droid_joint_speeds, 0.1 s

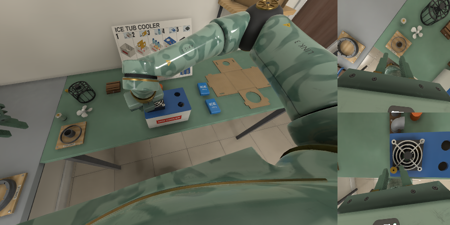R joints 103 16 -100 118 -138 97 66, 414 -4 150, 30 6 -95, 17 -99 -1, 31. L joints 106 86 -91 133 -136 107 36, 399 384 211, 28 12 -95, 40 -92 0, 32. Torso joints 300. Base. Camera 146 -19 520, 50 -15 -85, -28 -96 0

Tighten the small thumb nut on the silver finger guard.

[0.18, -0.05, -0.11, -0.32, 0.70, -0.28, -1.74, 0.72, 0.00, 0.01, 0.00, 0.01, 0.00, 0.00, 0.00, 0.71, 0.000, 0.000, 0.000, 0.00]
